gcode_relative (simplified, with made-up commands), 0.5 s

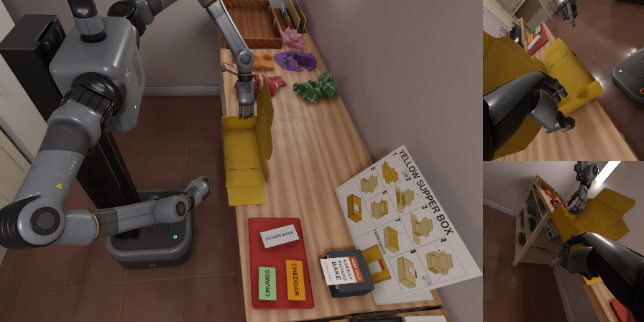R 317 -227 849, 17 25 -95, 53 79 30, 0, tips 36 77 95, 30 110 120, 6 40 65, -13 38 60. L 499 156 922, 2 17 -99, -7 98 17, 47, tips 16 -15 124, 26 -79 125, 6 -79 125, -15 -79 121. Base. Camera 368 -780 1743, 10 62 -78, 99 -8 6

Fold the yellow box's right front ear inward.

T2 G91 G1 X0.0 Y0.5 Z0.0 A0.0 B0.0 C0.0 S96.0
T2 M100 (thumb) 2.4 29.7 -6.4
T2 M100 (index) 1.6 -18.6 -3.2
T2 M100 (middle) 0.0 -19.3 0.2
T2 M100 (ring) -1.4 -18.6 -1.4
